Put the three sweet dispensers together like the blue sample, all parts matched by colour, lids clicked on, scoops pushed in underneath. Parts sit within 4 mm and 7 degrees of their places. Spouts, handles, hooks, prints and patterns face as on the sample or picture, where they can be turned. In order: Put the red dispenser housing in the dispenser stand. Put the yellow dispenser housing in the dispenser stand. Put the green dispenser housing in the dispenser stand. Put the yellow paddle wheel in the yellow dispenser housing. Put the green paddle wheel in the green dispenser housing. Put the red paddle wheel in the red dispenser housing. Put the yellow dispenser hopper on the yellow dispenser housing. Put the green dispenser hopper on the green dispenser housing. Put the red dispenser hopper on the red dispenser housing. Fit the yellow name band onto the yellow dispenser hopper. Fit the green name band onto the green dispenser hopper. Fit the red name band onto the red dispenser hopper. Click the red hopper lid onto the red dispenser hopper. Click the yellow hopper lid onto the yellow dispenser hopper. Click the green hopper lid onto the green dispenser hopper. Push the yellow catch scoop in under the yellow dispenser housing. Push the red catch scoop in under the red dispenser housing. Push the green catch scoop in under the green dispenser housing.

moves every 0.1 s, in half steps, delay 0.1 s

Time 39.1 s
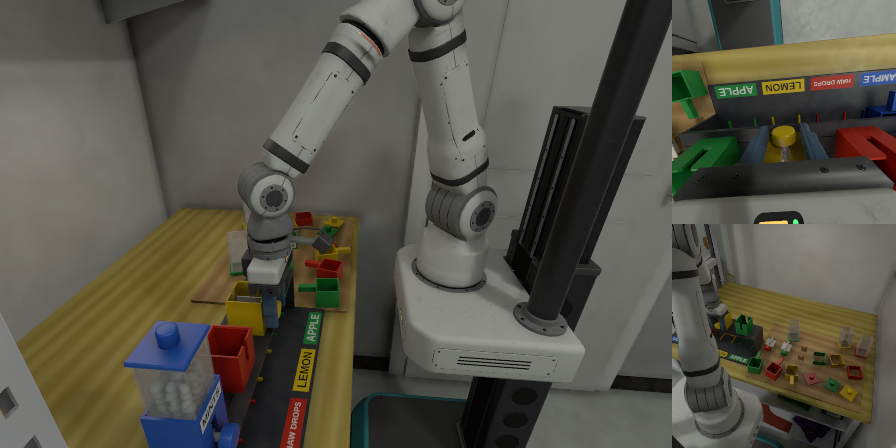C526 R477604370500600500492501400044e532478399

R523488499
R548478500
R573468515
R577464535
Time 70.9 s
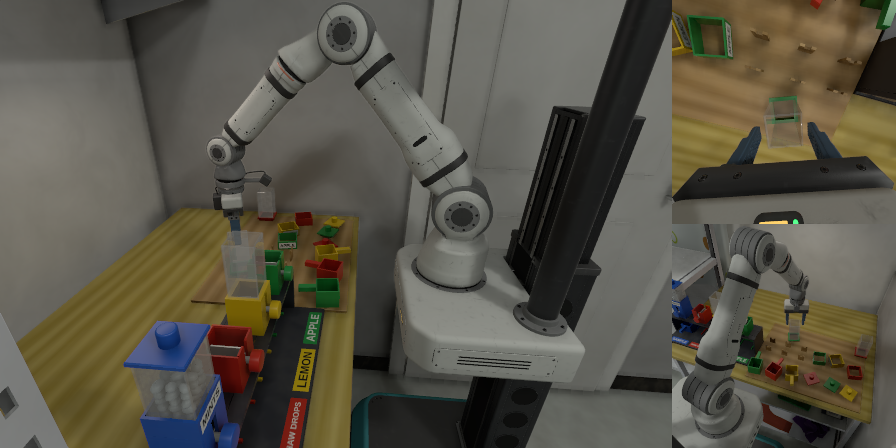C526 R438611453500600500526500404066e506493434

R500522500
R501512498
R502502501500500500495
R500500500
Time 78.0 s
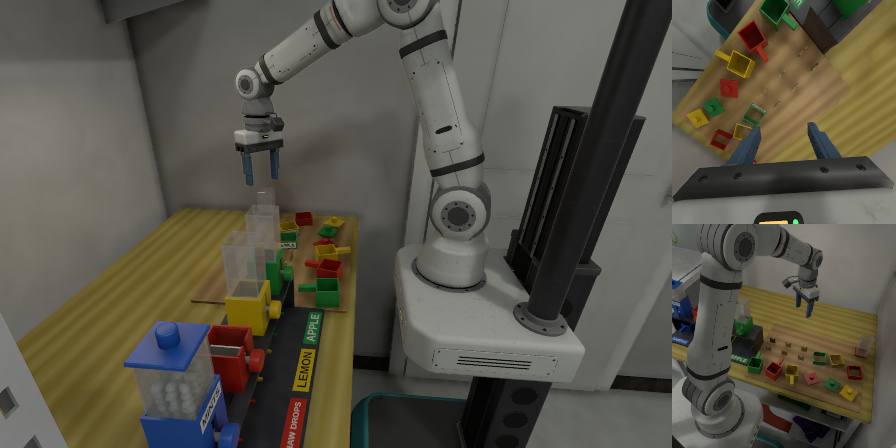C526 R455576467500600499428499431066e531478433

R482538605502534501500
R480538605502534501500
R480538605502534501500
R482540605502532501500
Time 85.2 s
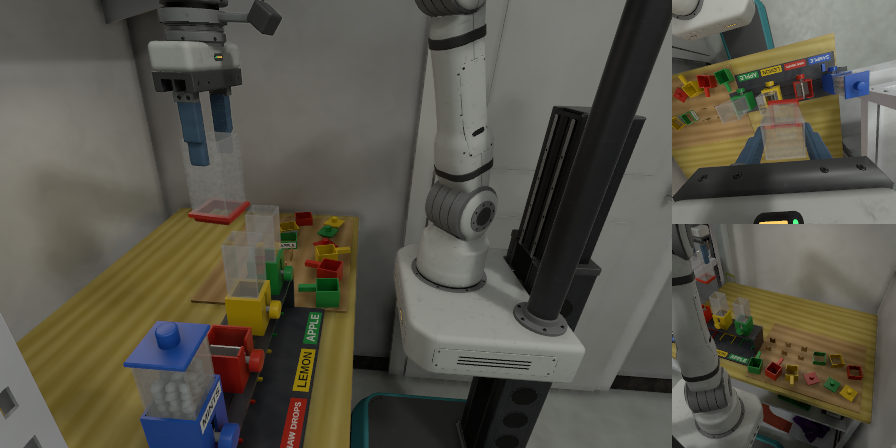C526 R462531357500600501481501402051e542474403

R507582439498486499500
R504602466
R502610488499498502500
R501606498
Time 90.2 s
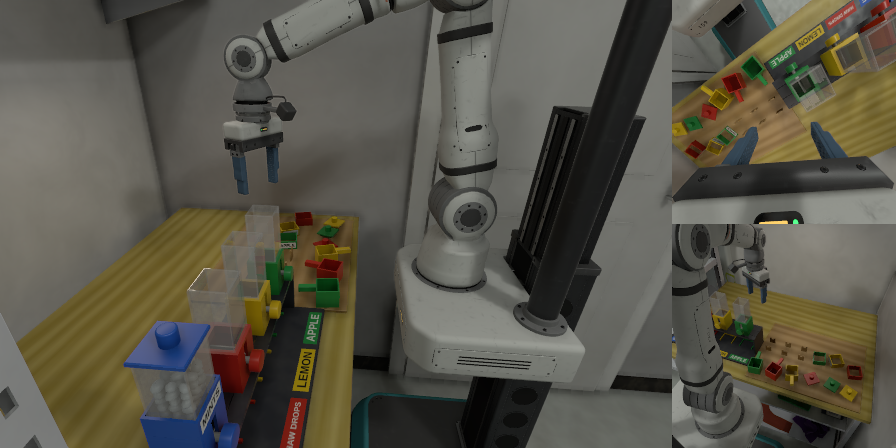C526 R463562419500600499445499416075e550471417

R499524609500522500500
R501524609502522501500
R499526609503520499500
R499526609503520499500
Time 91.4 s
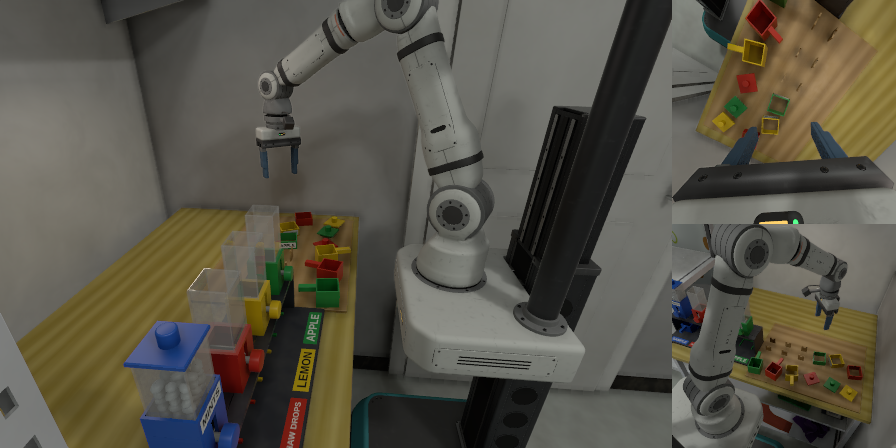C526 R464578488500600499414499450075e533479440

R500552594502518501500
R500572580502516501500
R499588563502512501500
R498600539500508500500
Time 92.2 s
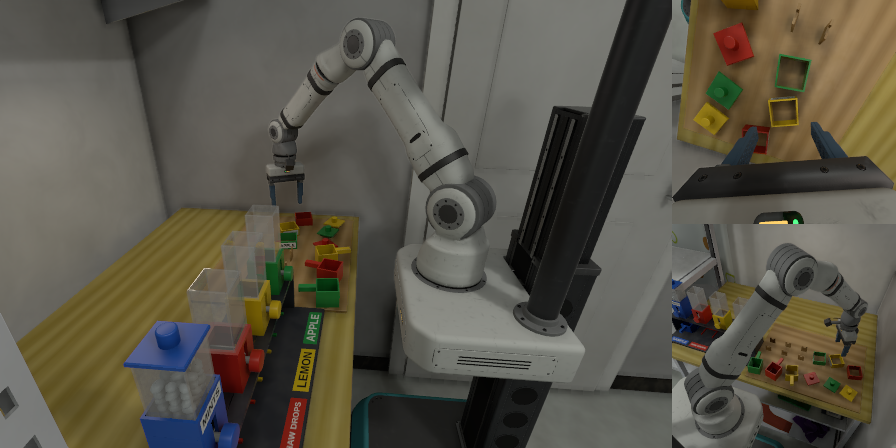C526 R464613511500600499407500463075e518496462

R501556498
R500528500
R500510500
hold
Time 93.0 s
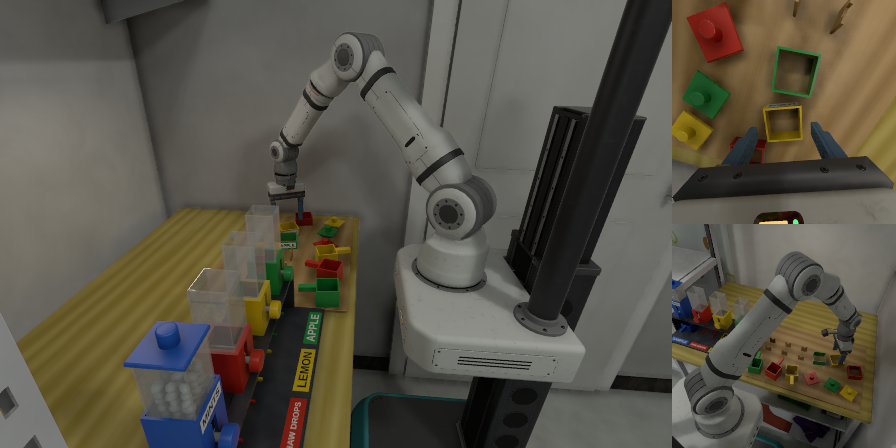C526 R464626511500600500407500463075e513502466

R502536501500500500493
R500522500
R500512500
R500502500500500500493
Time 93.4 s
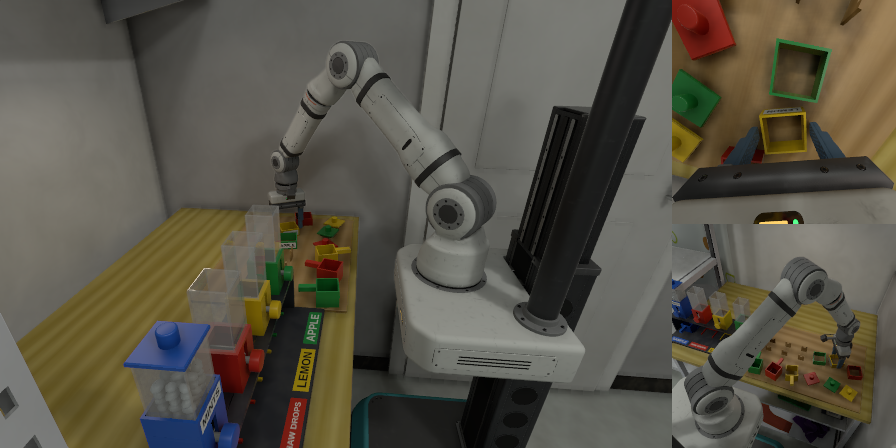C526 R464632511500600500407500463068e510506469

R500500500500500500493
R500498500500500500493
R500500500500500500493
hold
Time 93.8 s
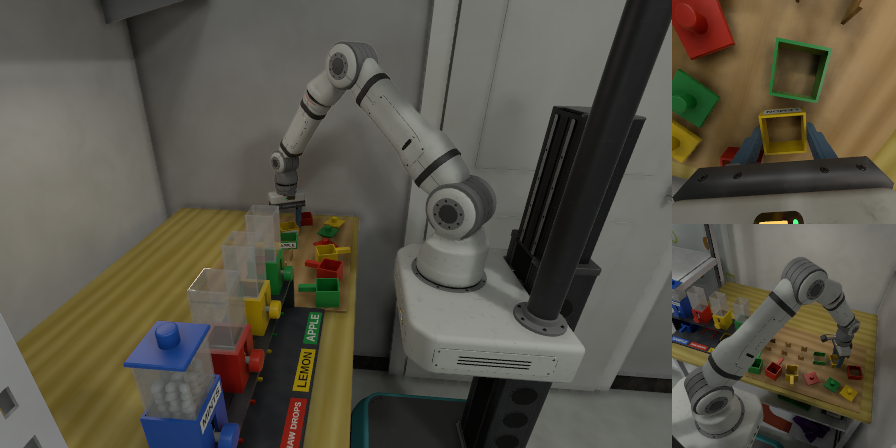C526 R464633511500600500407500463059e510506469

hold
R501474498500500500493
R500444494500498500504
R501416484501496503500
R501406471501494503500
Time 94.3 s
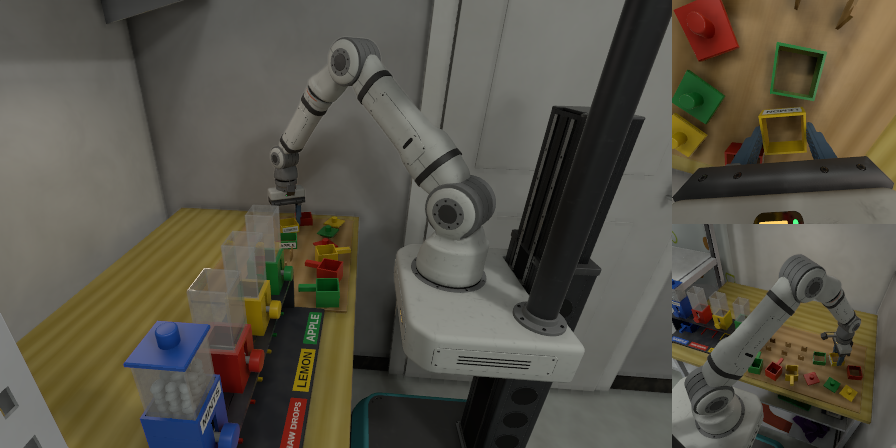C526 R464627511500600500407500463059e512503467

R501404456499490502500
R500410441500486500500
R501422425499482502500
R502434415501480503500
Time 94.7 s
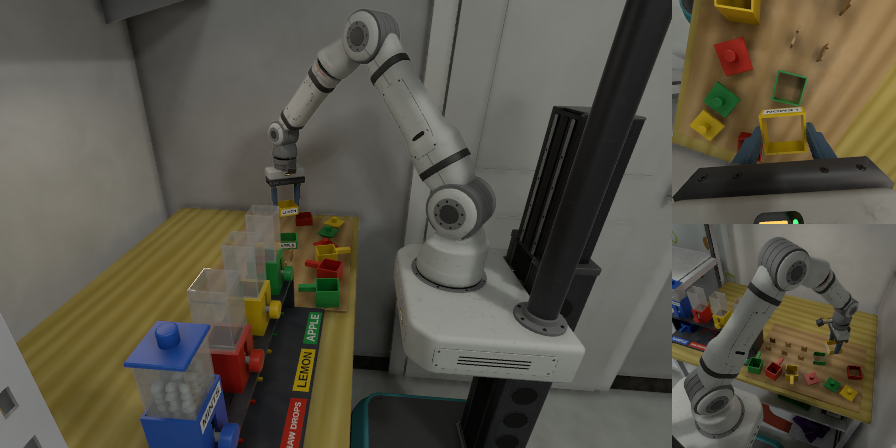C526 R464606500498600501411499455059e522488452

R503442409501480504500
R502446406499478504500
R501446404499478504500
R501448404499478502500
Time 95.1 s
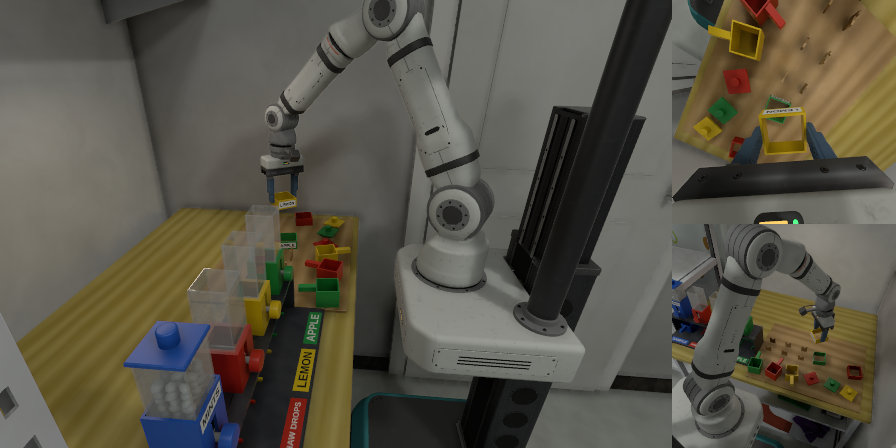C526 R464593481495600501419497441059e531479439

R501448402499478504500
R503448404499478504500
R503448404499478504500
R501448404499478504500
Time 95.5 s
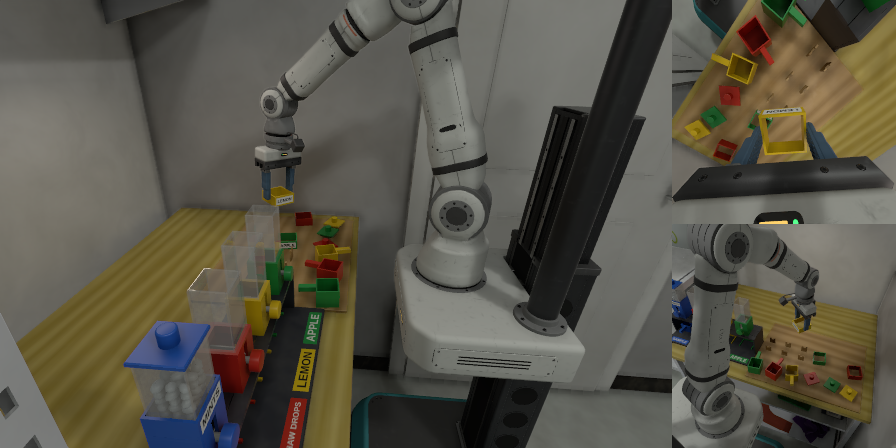C526 R465584463493600501428495431059e539475430

R501448404499478504500
R501446404499478504500
R501446404497478503500
R501448404497478503500
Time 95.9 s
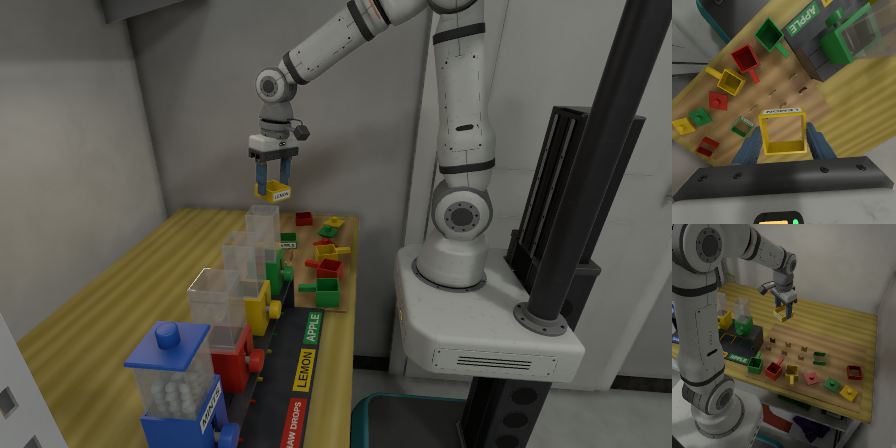C526 R465573442490600499440494420059e550471422

R499448403499478504500
R501448402499478504500
R501446402497478503500
R501448404497478503500
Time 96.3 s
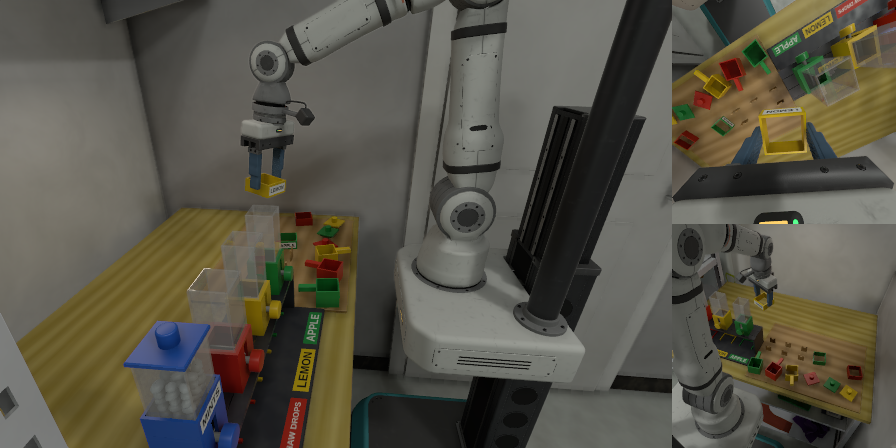C526 R466562421488599497454492411059e559470418

R499448403497478503500
R500448401497476503500
R500448401497476503500
R501452402497478503500
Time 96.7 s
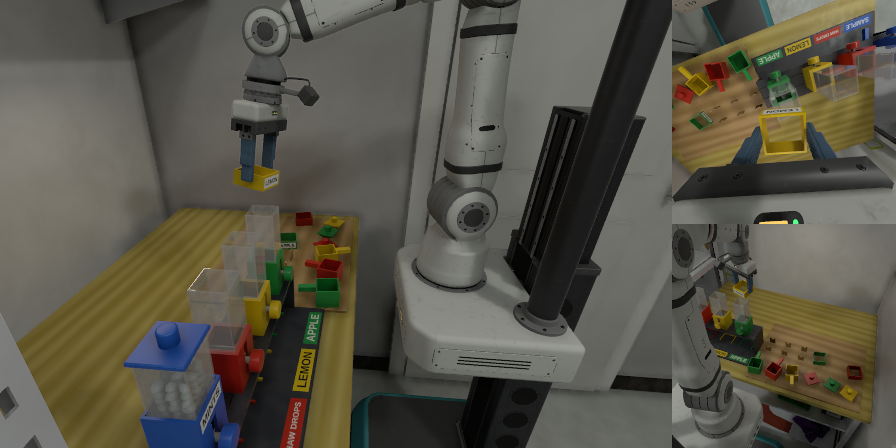C526 R466551401486599493470490405059e563470416

R501468398497478503500
R501490398497478503500
R500530418495480503500
R501564444495486503500
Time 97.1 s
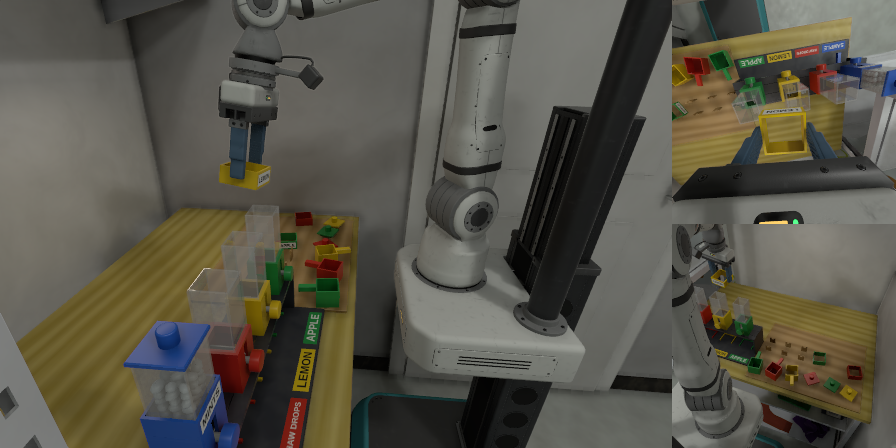C526 R466544380485598490486488402059e561470415

R501570471
R499554489
R498528499500500500500
R499510502
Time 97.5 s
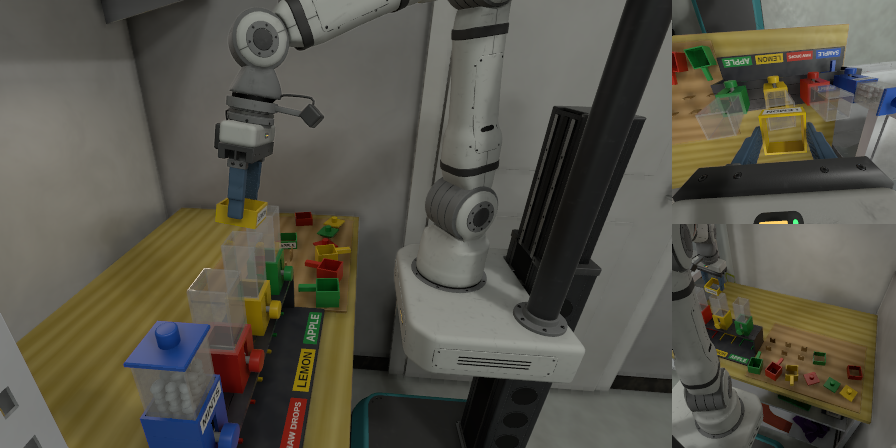C526 R466556372485598487492486401059e557471413

hold
hold
R500512500
R500522500500498500500
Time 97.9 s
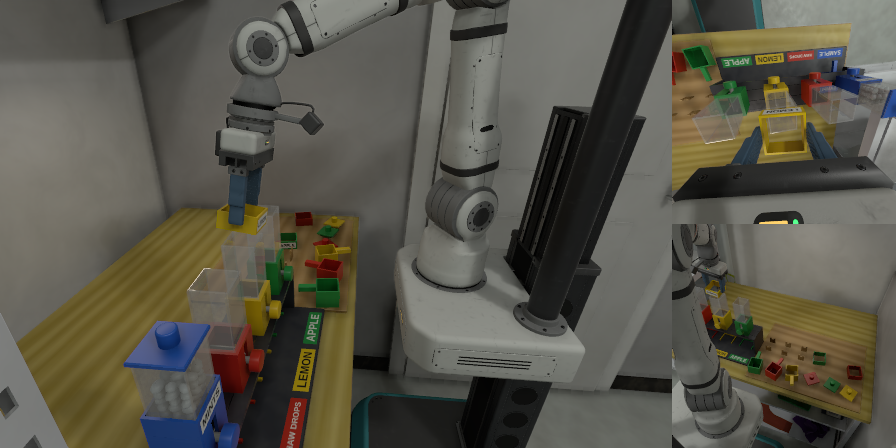C526 R466558372485598487493486401059e556471412

R500524500
R500516500
R497510497
R495506496
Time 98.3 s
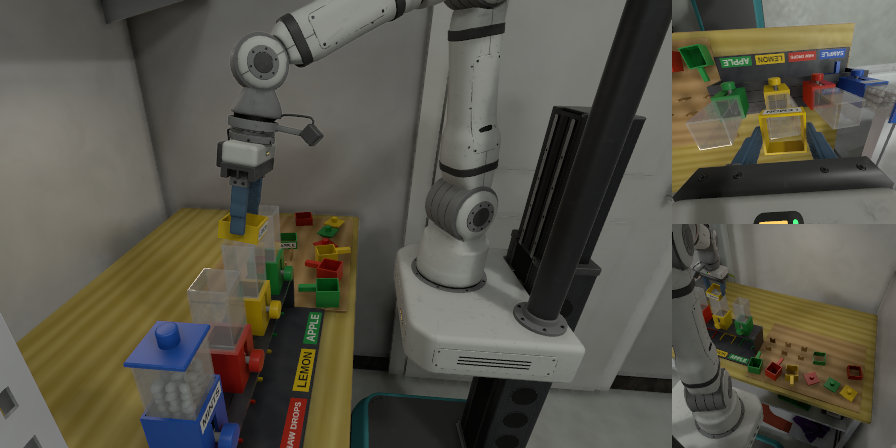C526 R466562372485598487493486401059e555471412

R497506497502500501500
R498510499503500499500
R498514499509500492500
R498518499514500483500
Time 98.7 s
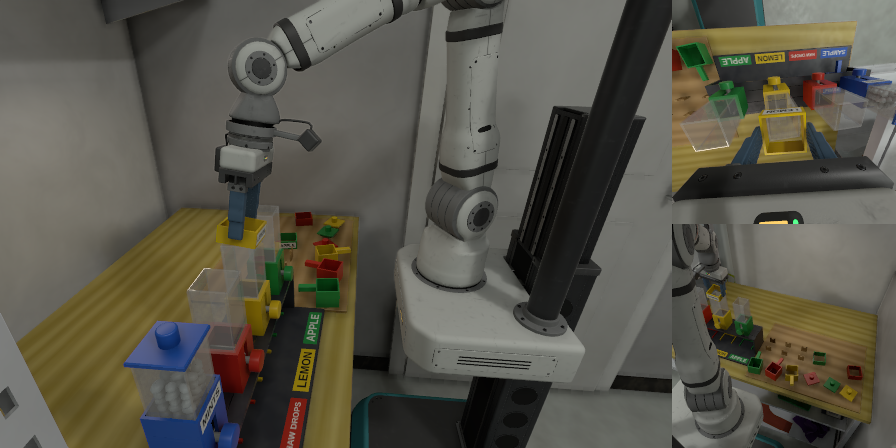C526 R466564371485598488493487401059e553471411

R499526497517500480500
R498532499514500481500
R500546500509500490500
R502560501503500497500
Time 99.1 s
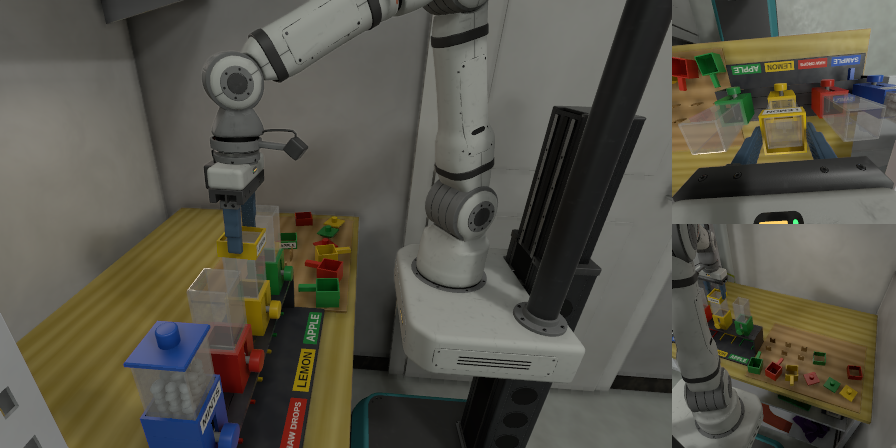C526 R465569371498600498492498400059e544473406

R502574501
R500576500
R500560500
R502534501
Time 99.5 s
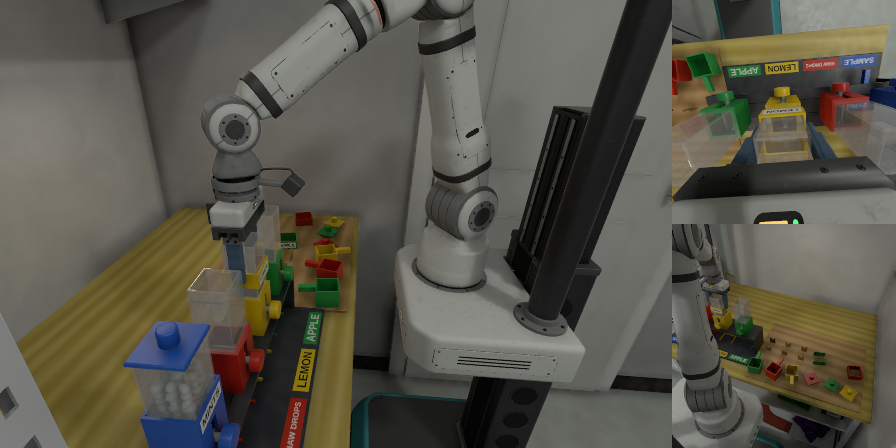C526 R465583371499600500492500400059e537476403

R502512501
hold
hold
R500504500500500500515
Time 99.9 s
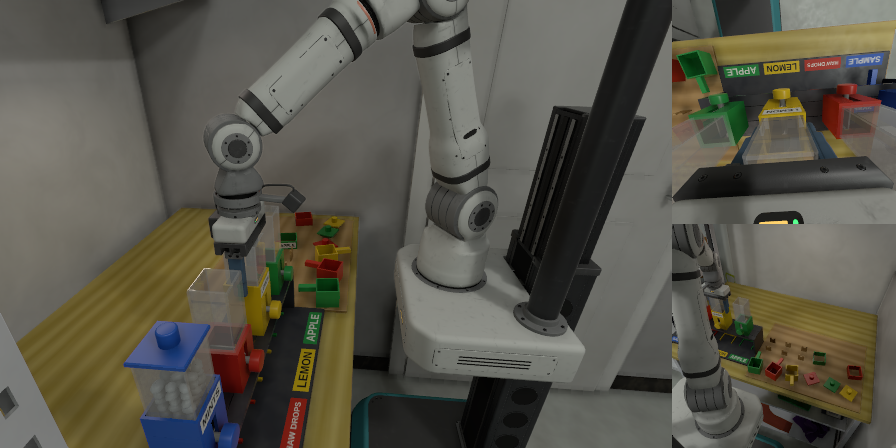C526 R465587371500600500492500400059e535476402

hold
hold
hold
hold
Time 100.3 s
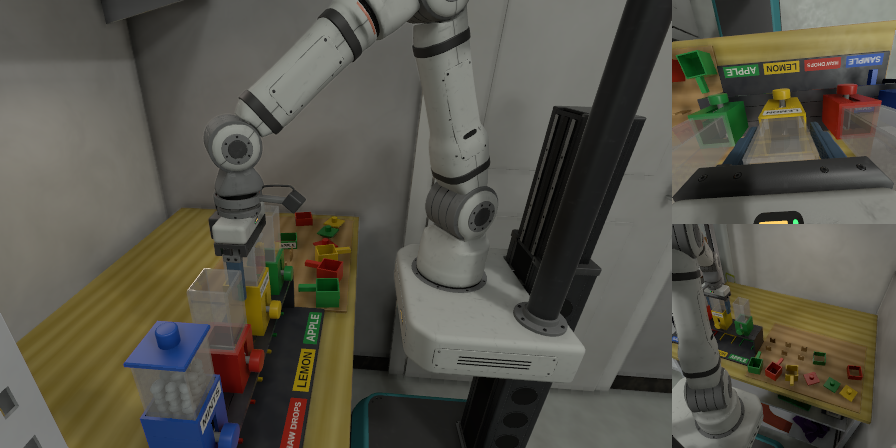C526 R465588371499600500492500400074e535476402

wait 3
R500474500
R500444500
R499414502
R500398508500502500503
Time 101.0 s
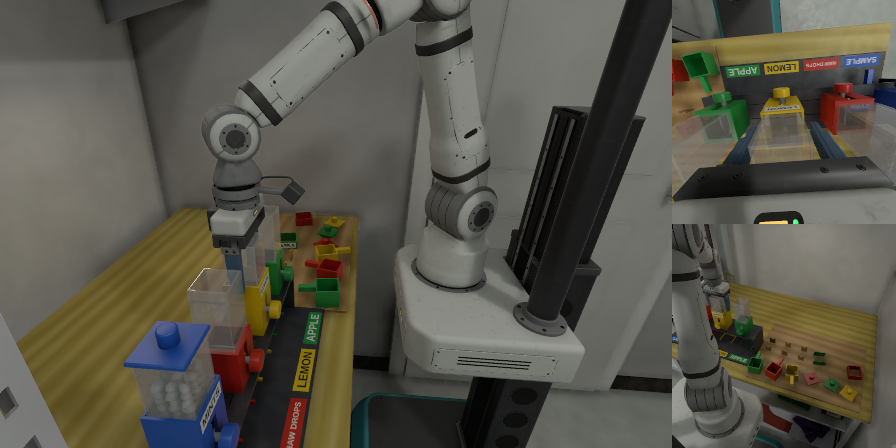C526 R465582371499600500492500400074e538475403

R499394525500508500500
R500404546500516500500
R499432575500526500500
R499462596501532498500
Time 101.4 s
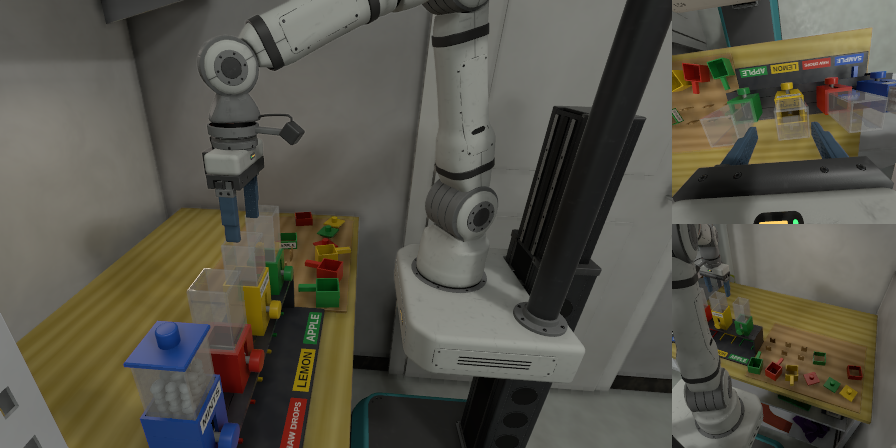C526 R465561376499600500487500401077e547472409

R499490609501534498500
R501508611500536500500
R501518611502536501500
R501518611502536501500
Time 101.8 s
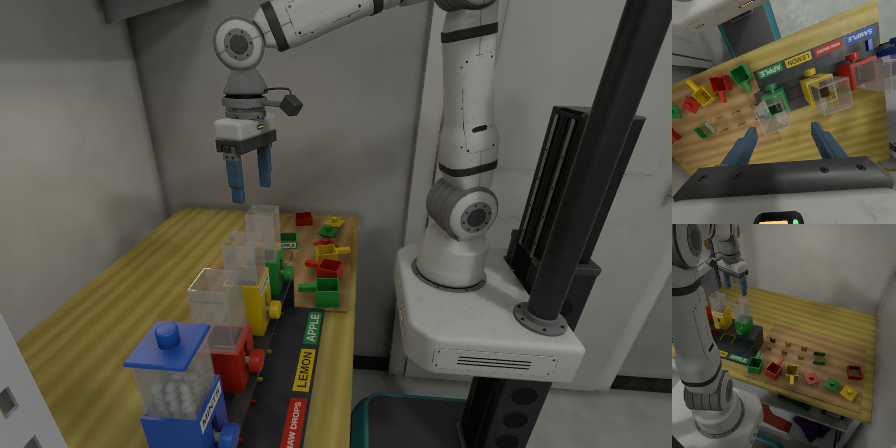C526 R465558401500600499460499409077e553471415

R501520611503536499500
R500520613502538501500
R498520613502538501500
R499520611500536500500
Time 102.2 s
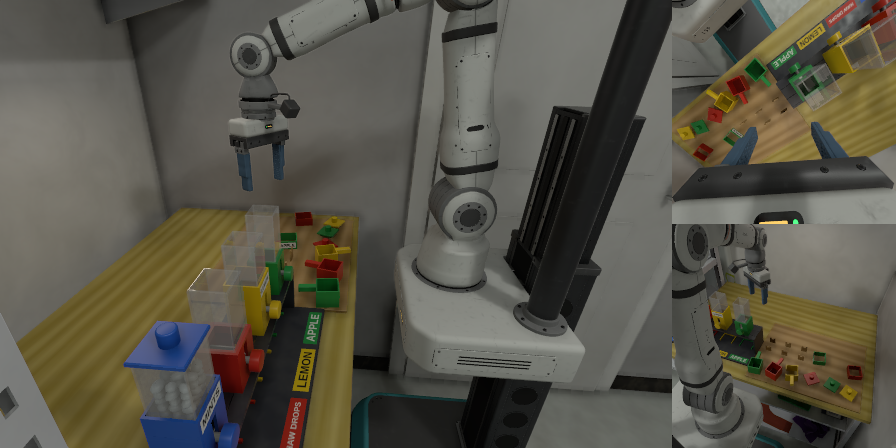C526 R466561421500600500439500420077e553471418

R499520611500536500500
R498520613503536499500
R500520613503536499500
R501520611502536501500
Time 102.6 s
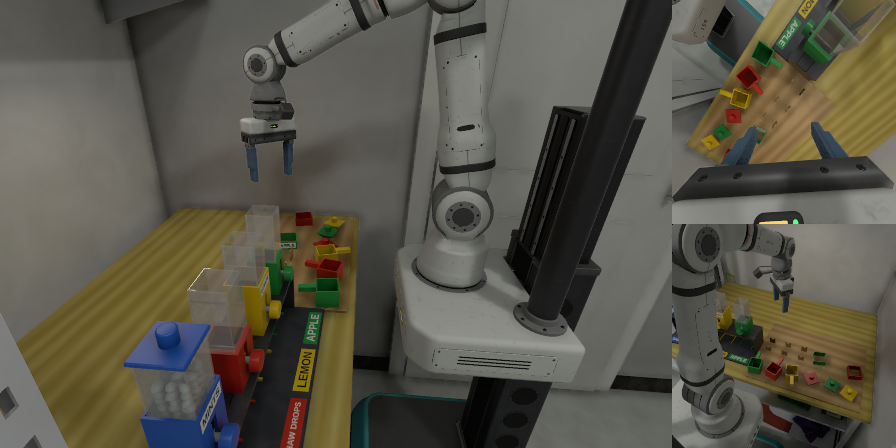C526 R466565448500600500419500442077e547472424

R499520611502536501500
R499522611502536501500
R499530611502536501500
R501542605501534498500
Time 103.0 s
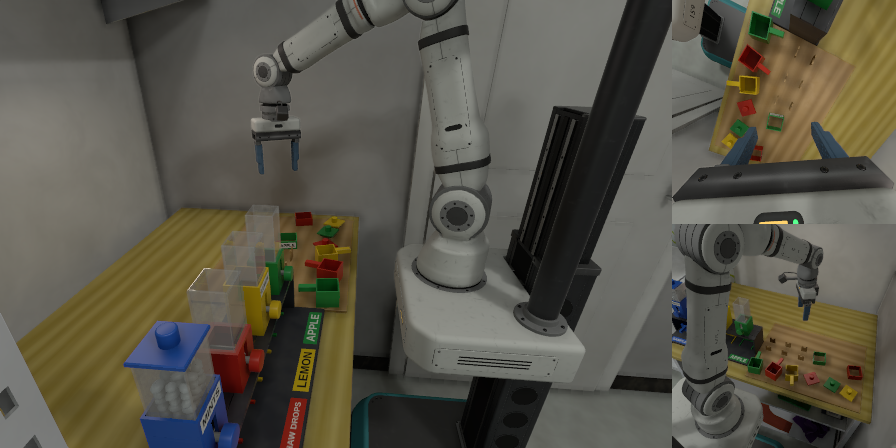C526 R466569468500600500407500462077e542474430

R499562590501530498500
R497580575502524501500
R498596552502516501500
R501606530502510501500
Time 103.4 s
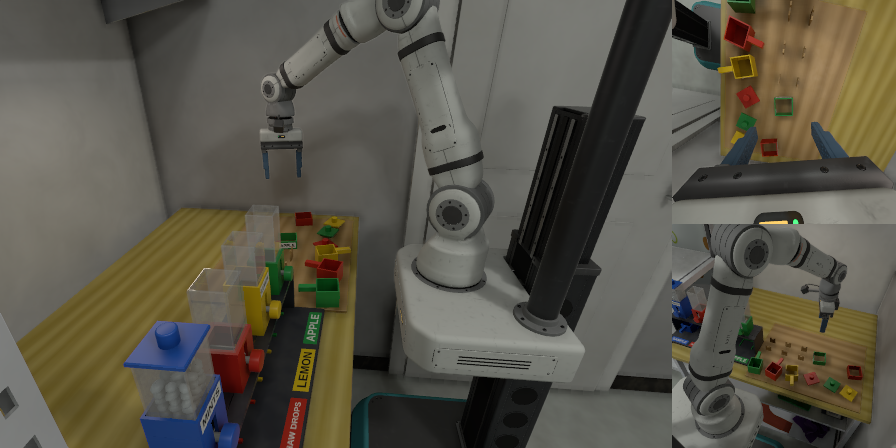C526 R465581487500600499401500484077e533479441

R500612513
R501612503
R501608498
R500602500
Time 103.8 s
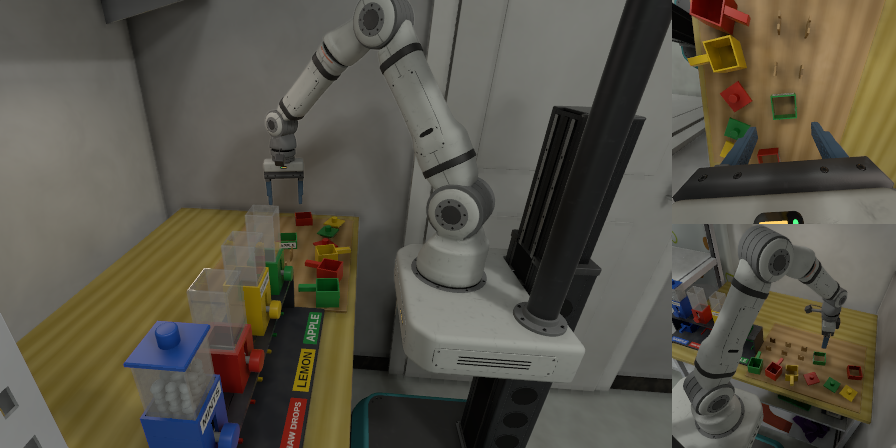C526 R466604492500600500401500488077e523486450

R500582500
R500558500
R501528498
hold
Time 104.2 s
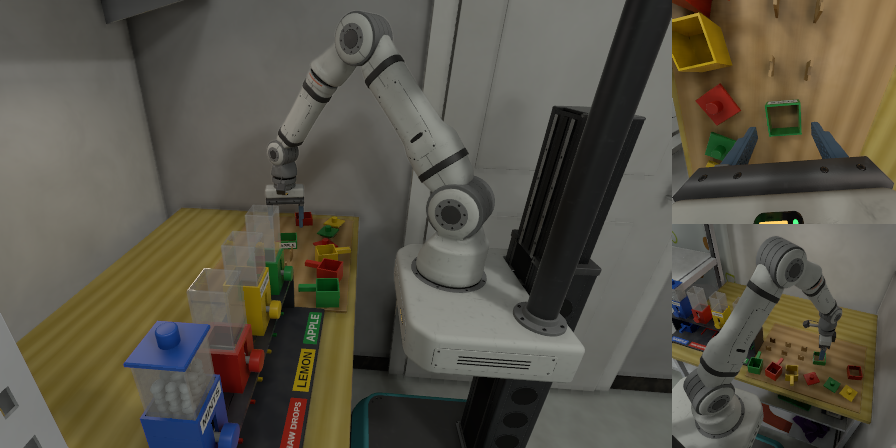C526 R465622492500600500401500488077e515494455

hold
hold
R500520500
R500540500500502500500
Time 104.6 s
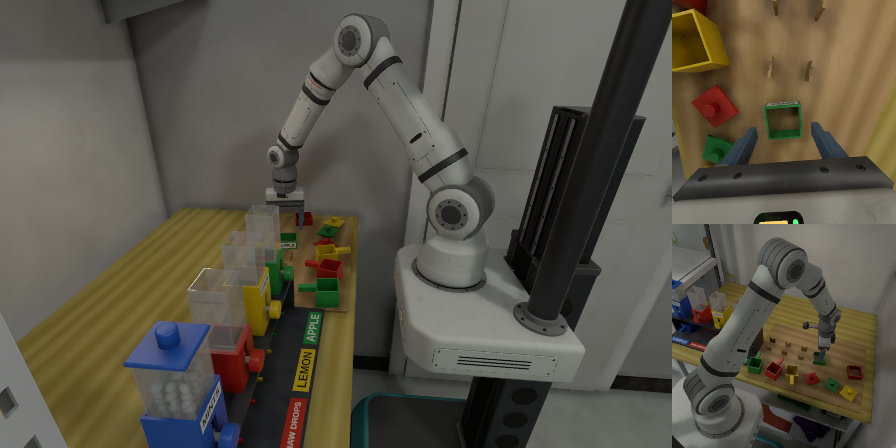C526 R465623491500600500401500488077e514494456

R500546500
R500538500500500500493
R500524500500500500500
R500512500
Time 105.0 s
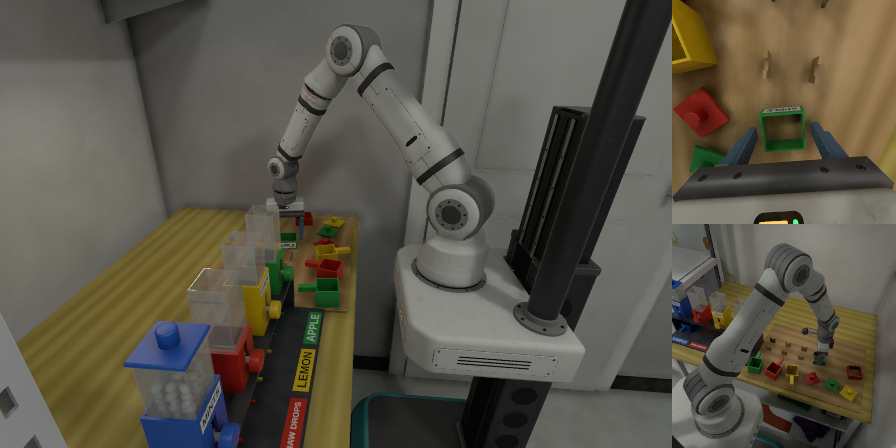C526 R466632491500600500401500489073e510499458

R500504500500500500493
hold
R500498500500500500493
R500498500
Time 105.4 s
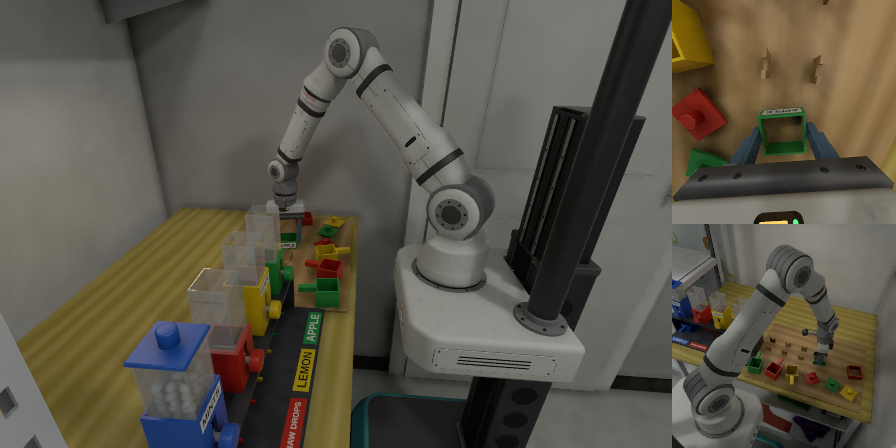C526 R465633491500600500401500489060e509500459

R500500500500500500493
R500500500
R500494500
R501472498
R501448496500498500500
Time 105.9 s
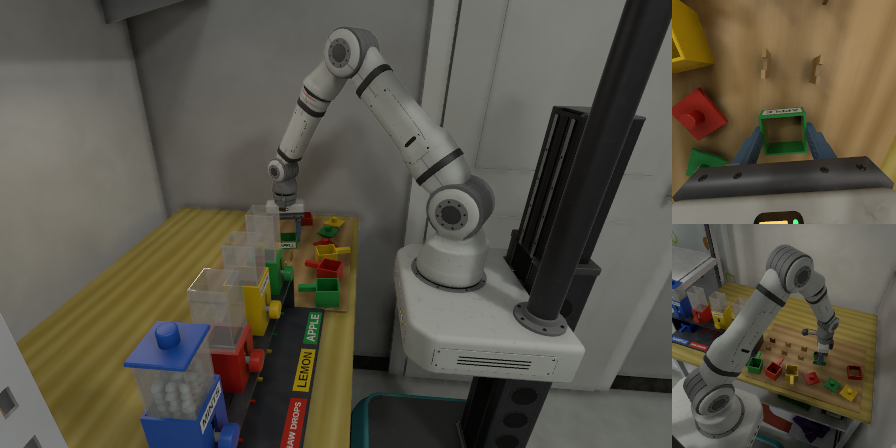C526 R465632491500600500401500489059e510499458

R502422486499494502500
R501406475499488502500
R502402461501482503500
R502406448501478503500
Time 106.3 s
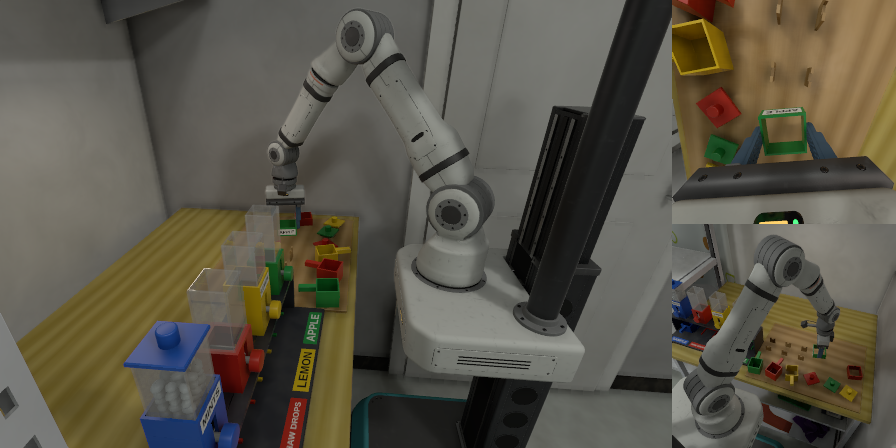C526 R466618489499600500401499484059e517491452

R502416434501472503500
R503424425501468503500
R502434419501464504500
R503440417501464504500
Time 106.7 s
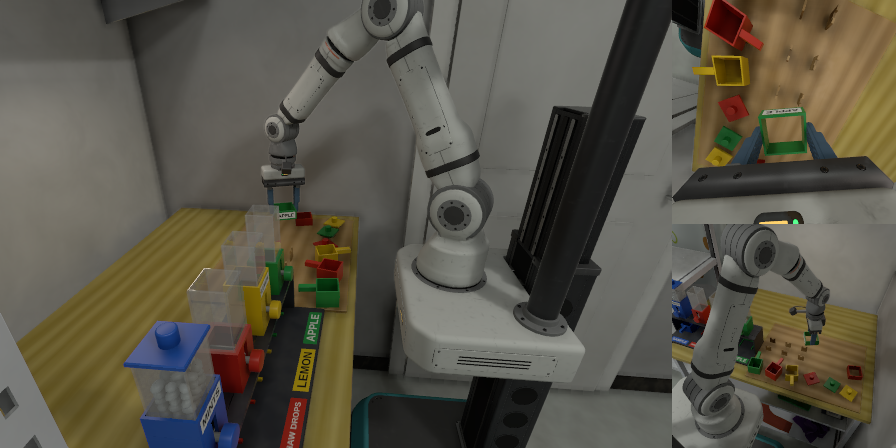C526 R466600475497600502406498465059e528481439

R503442417501464504500
R503442417501462504500
R501442416500462506500
R502442415498464506500
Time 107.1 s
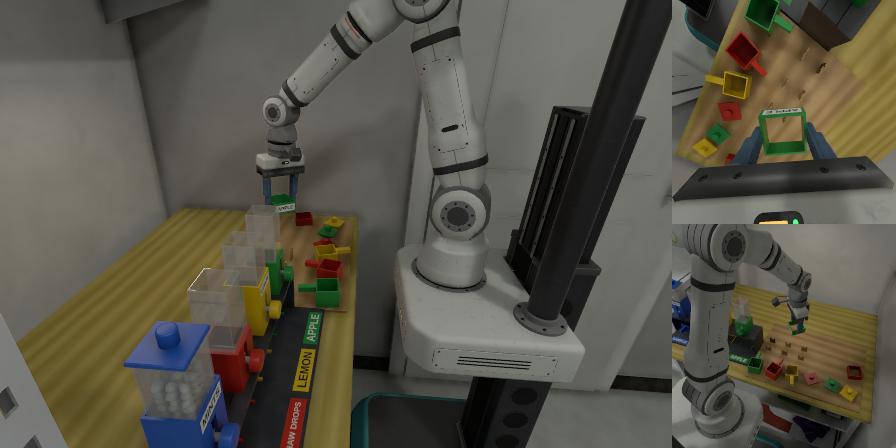C526 R467587458493600502419495441059e540474428

R504442415499464504500
R504442415499464504500
R502442415498462506500
R502442415496462505500
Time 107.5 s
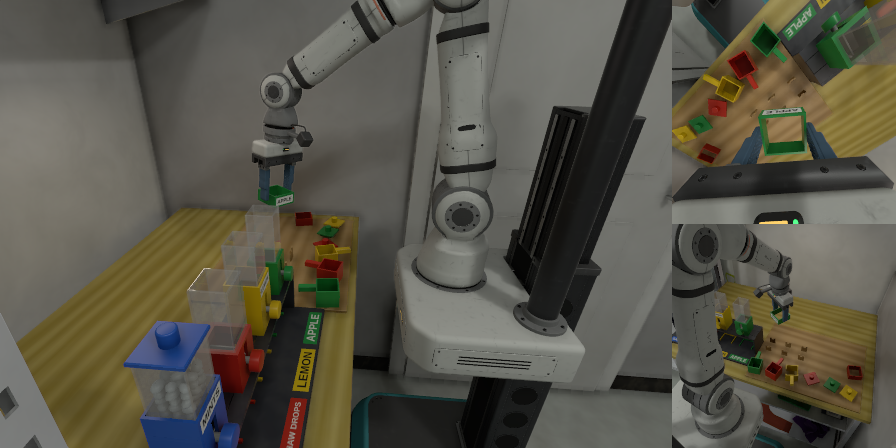C526 R467575440489599499438493422059e552471421

R504442415496464505500
R504444415496464505500
R502444415496464505500
R502448415497464503500
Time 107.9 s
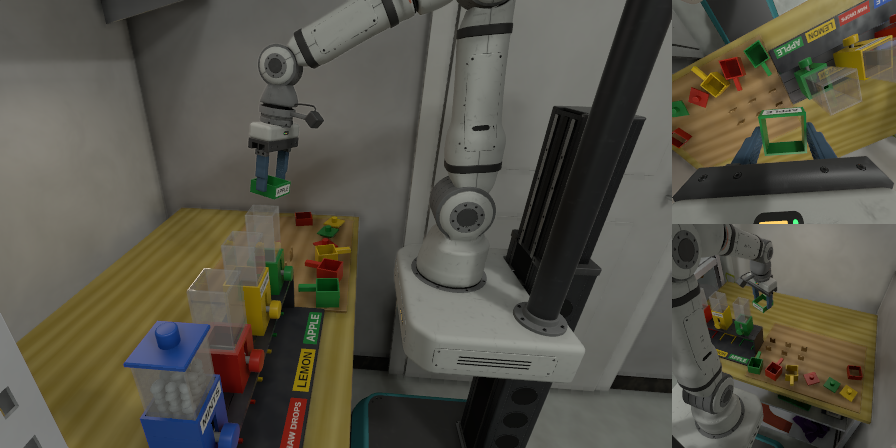C526 R468563422486599494462489408059e562470418

R503462417497464503500
R503480423494466505500
R502506446495476503500
R501524469497488501500
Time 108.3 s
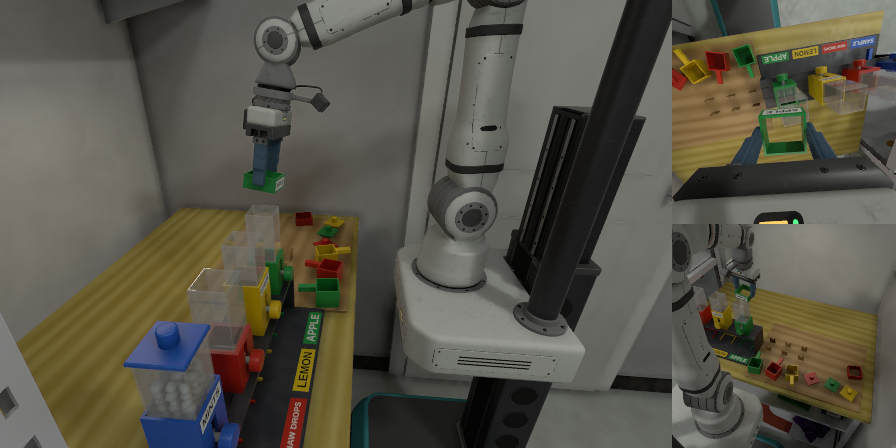C526 R469554404485598489488487402059e566470417

R500522487
R501508498500498500500
R500500500
hold
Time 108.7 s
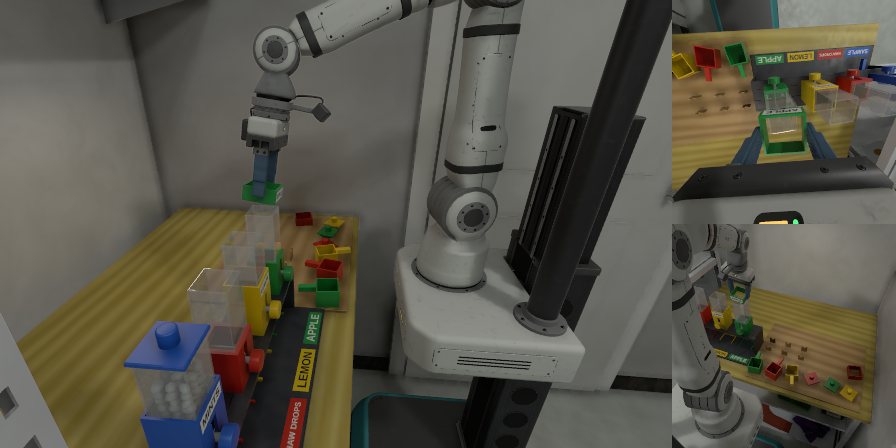C526 R469558400485598487494486401059e564470417

hold
hold
R499512502
R499522502501502503500
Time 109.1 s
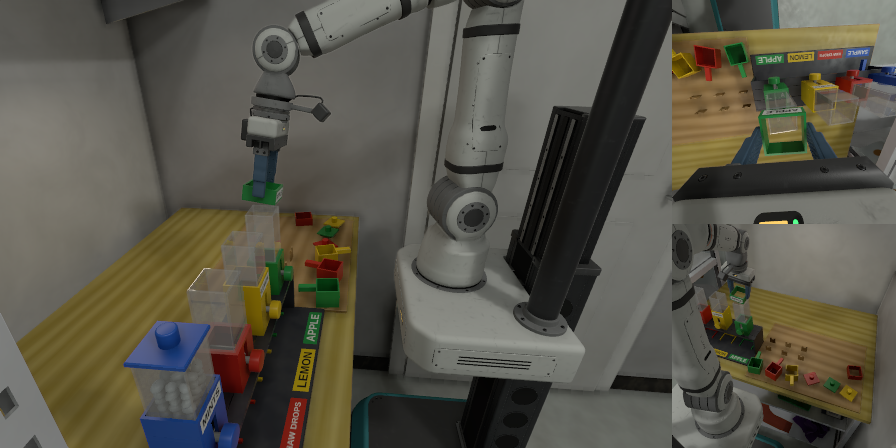C526 R469558400485598487494486401059e564470417

R500524500
R501516498
R497510497
R495506496
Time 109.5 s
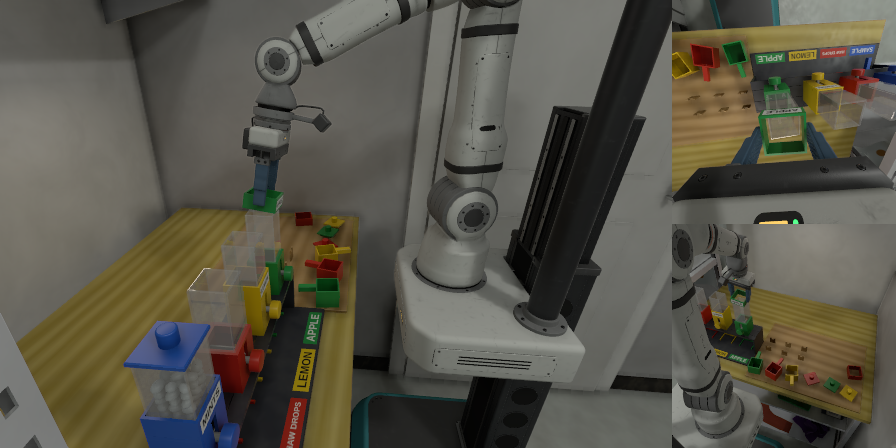C526 R469562400484598488493486401059e563470417

R495506496501500498500
R498510499501500496500
R498514499507500492500
R498518499513500485500
